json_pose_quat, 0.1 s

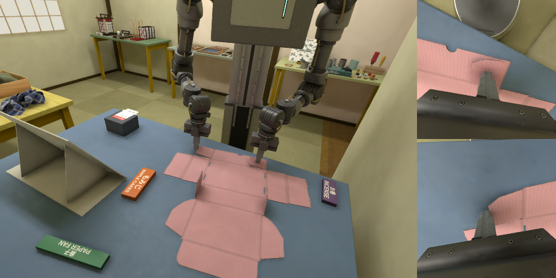R 247 -200 24, 5 -3 -100, 10 99 -3, 0. L 278 83 21, 6 -7 -100, 9 99 -6, 0. Base. Camera 1018 -50 586, -83 -10 -55, -16 99 6
{"right": {"position": [0.247, -0.200, 0.024], "rotation": [0.027, 0.048, 0.998, -0.015], "gripper": 0.000}, "left": {"position": [0.278, 0.083, 0.021], "rotation": [0.031, 0.045, 0.998, -0.033], "gripper": 0.000}, "base": [0.000, 0.000, 0.000]}

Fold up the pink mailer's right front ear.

{"right": {"position": [0.249, -0.187, 0.044], "rotation": [0.028, 0.048, 0.998, -0.009]}, "left": {"position": [0.277, 0.082, 0.017], "rotation": [0.031, 0.045, 0.998, -0.035]}}
